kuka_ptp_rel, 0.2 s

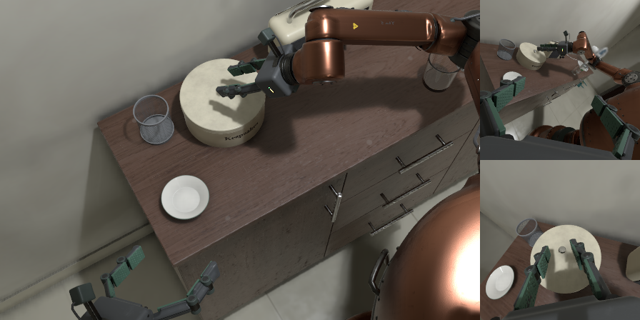R joints 6 66 6 119 -137 68 38, 583 -443 156, 75 -13 -65, -17 -99 0, 48. L joints 56 46 -32 87 -55 77 -38, 532 23 338, -23 -89 -39, -92 7 38, 138. Torso joints 385. Camera 322 265 1255, 16 -42 -89, -96 -27 -4

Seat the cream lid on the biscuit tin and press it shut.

R: PTP_REL {A1 -1.38, A2 2.20, A3 3.86, A4 3.08, A5 3.10, A6 2.59, A7 1.23}
